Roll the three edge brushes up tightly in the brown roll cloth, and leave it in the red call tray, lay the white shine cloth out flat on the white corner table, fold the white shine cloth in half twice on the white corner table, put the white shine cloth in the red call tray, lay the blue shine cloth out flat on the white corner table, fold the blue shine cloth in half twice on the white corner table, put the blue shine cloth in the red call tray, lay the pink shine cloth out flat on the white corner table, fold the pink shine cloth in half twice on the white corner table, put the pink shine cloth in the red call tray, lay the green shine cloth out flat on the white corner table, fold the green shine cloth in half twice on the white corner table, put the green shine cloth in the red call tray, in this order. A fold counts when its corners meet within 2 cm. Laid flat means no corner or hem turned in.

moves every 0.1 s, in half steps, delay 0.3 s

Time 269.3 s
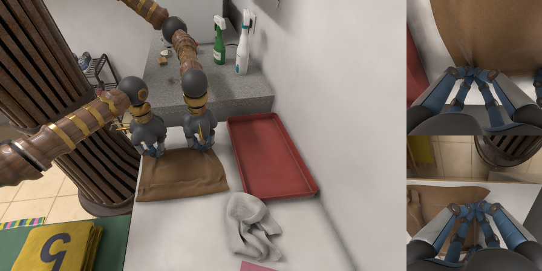C547 R449642360499600500560500580003t500490680i513501681m501513680r490500680e387561277 L493642367500600500440500420002t500510681i514499680m500488680r486499680e467569468

R498502500 L498504500
R500498498 L498500498
R500494498 L498494498e506492496
R500486496 L498488496e508490495
R498482494 L498482494e507490493
R498480494 L498480494
R498480496 L500480496
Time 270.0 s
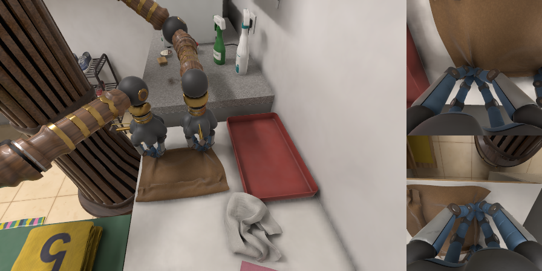C547 R449642359499600500560501580003t500490680i513501681m501513680r490500680e387561277 L493642366500600500440500420002t500510681i514499680m500488680r486499680e468568467

R500482496 L500482496
R500486496 L500484496
R500490498 L500488498
R500492500 L500492500
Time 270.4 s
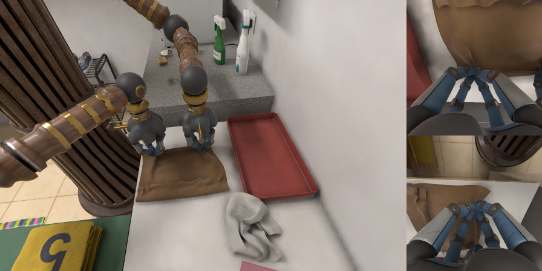C547 R449638358499600500560500580003t500490680i513501681m501513680r490500680e387559275 L493638365500600500440500420002t500510681i514499680m500488680r486499680e469566466

L498496500
hold
R498500502
hold
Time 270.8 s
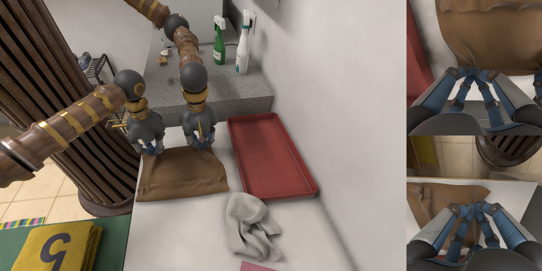C547 R450636357499600500560500580003t500490680i513501681m501513680r490500680e387558275 L493636364500600500440500420002t500510680i514499680m500488680r486499680e469566466

hold
hold
hold
hold
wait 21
